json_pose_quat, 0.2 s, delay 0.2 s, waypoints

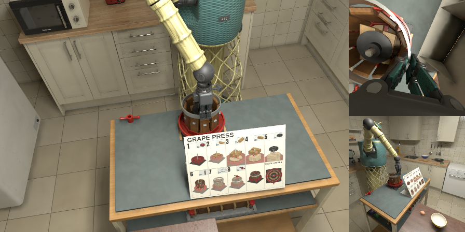R 672 -256 1085, 12 -2 -99, 99 -10 12, 8. Base. Camera 1508 -527 2110, -64 10 -76, 24 97 -8
{"arm": {"position": [0.672, -0.256, 1.085], "rotation": [0.047, 0.742, 0.667, 0.040], "gripper": 0.008}, "base": [0.000, 0.000, 0.000]}

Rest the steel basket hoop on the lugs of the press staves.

{"arm": {"position": [0.674, -0.257, 1.074], "rotation": [0.044, 0.743, 0.667, 0.038], "gripper": 0.017}}
